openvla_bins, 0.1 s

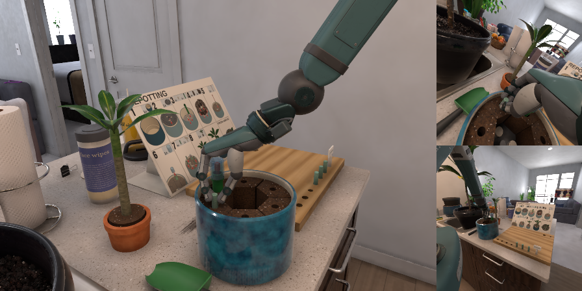R -5 90 584, -16 98 14, -93 -20 31, 6, tips 15 35 124, 25 56 125, 6 55 125. Base. Camera 1358, -3 -93 -36

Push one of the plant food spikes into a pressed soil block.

128 128 128 128 128 128 40 128 125 128 128 131 128 128 131 128 128 128 128
